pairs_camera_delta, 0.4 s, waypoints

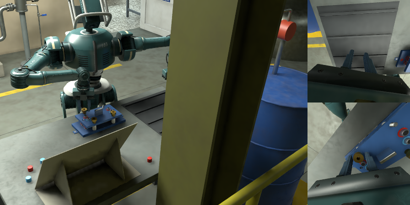R -378 35 1799, -6 87 49, 99 -2 16, 38. L 100 -80 1892, -6 86 51, -92 15 -37, 30. Base. Camera 1041, 6 -86 -50

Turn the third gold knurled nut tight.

R: position x=+0 y=+0 z=+0 rotation rx=+3.4 ry=-47.7 rz=-26.8 | L: position x=+0 y=+0 z=+0 | base forward=+0 left=+0 turn_left=+0.0
